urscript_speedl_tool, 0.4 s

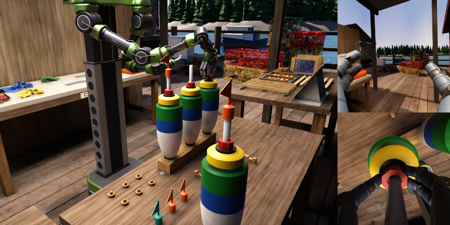R 229 304 1459, -1 100 0, -84 -1 -54, 32, tips 0 -25 144, 12 23 146, -12 25 146. L 26 255 2035, 22 -38 90, 97 12 -19, 108, tips 0 63 145, 12 -62 147, -12 -62 146. Base. Camera 726, 0 34 94, 100 1 0

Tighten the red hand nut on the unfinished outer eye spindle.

speedl(in_tool([0.000, -0.001, 0.000, 0.02, 0.00, 0.91]), a=5) # right
rq_move(220) # right
set_thumb([0.000, 0.004, 0.001]) # right
set_index([0.000, -0.002, 0.000]) # right
set_middle([0.000, -0.004, -0.001]) # right
speedl(in_tool([-0.001, 0.000, 0.001, 0.00, 0.00, 0.00]), a=5) # left
rq_move(36) # left
set_thumb([0.000, 0.000, 0.000]) # left
set_index([0.000, 0.000, 0.000]) # left
set_middle([0.000, 0.000, 0.000]) # left
set_base([0.000, 0.000, 0.000])
